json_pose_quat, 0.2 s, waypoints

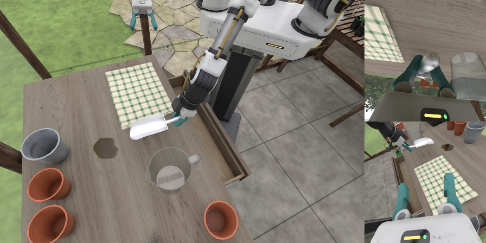R 224 -399 1113, 79 41 -46, 48 -88 4, 72. L 486 -152 974, 28 -29 -91, 78 63 4, 11. Camera 801 -39 1511, -50 -15 -85, -36 93 5
{"right": {"position": [0.224, -0.399, 1.113], "rotation": [0.112, -0.825, -0.223, -0.508], "gripper": 0.072}, "left": {"position": [0.486, -0.152, 0.974], "rotation": [0.196, 0.424, 0.881, -0.073], "gripper": 0.011}}

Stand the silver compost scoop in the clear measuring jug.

{"right": {"rotation": [0.111, -0.825, -0.223, -0.508]}, "left": {"position": [0.505, -0.145, 1.034], "rotation": [0.174, 0.543, 0.821, 0.017], "gripper": 0.000}}
